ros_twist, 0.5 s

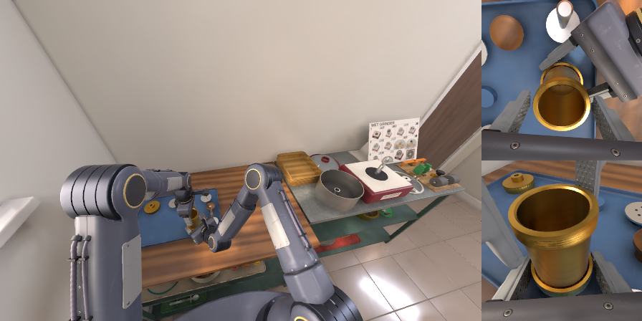R 501 113 22, 71 51 -49, 58 -82 0, 71. L 504 115 96, 0 -1 -100, -99 16 0, 76. Base. Camera 57 -18 754, 75 -16 -64, -21 -98 0

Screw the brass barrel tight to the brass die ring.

right_twist: {linear: {x: 0.000, y: 0.000, z: 0.000}, angular: {x: 0.00, y: 0.00, z: 0.00}}
right_gripper: {position: 0.058}
left_twist: {linear: {x: -0.001, y: -0.001, z: 0.000}, angular: {x: 0.00, y: 0.00, z: 2.08}}
left_gripper: {position: 0.076}
cmd_vel: {linear: {x: 0.000, y: 0.000}, angular: {z: 0.000}}
